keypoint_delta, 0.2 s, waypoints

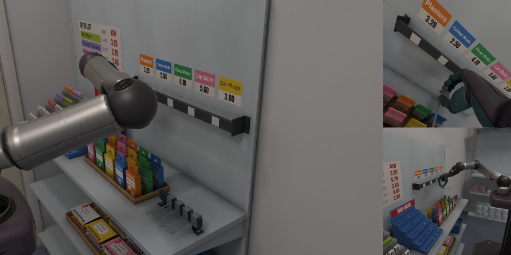R -160 394 1099, 17 98 14, 76 -22 62, 15, tips 15 31 124, 24 61 125, 7 61 125, -10 42 56, -22 42 51. Base. Camera 642, 0 37 93, 100 -1 0

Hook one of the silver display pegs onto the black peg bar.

R472470550515495512493500495t501511497i499495499m500495498r501500500l500500500 B500501500
